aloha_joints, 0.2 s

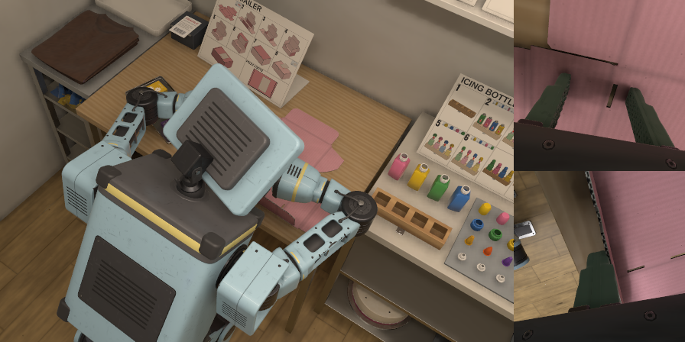R joints 123 22 -89 124 80 -93 14, 402 -42 75, 17 0 -98, 98 -5 17, 0. L joints 112 29 -83 93 79 -91 62, 546 124 15, 1 0 -100, -3 -100 0, 60. Torso joints 306. Base. Camera -382 -461 1445, 51 28 -81, 56 -82 7
[1.951, 0.499, -1.457, 1.615, 1.387, -1.588, 1.074, 0.55, 2.143, 0.382, -1.559, 2.157, 1.396, -1.621, 0.247, 0.00, 0.306, 0.000, 0.000, 0.000]

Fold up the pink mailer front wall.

[1.938, 0.498, -1.467, 1.610, 1.382, -1.578, 1.060, 0.55, 2.131, 0.395, -1.591, 2.018, 1.357, -1.567, 0.106, 0.00, 0.305, 0.000, 0.000, 0.000]
